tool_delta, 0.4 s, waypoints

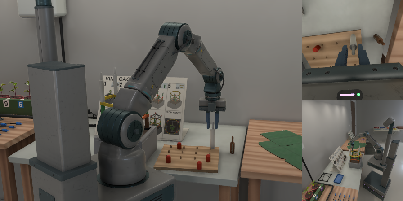R 253 511 1570, 0 100 1, 97 0 -24, 24. Base. Camera 1367, -1 24 97, 100 3 0

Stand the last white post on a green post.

R500500491500500500476 B500500500
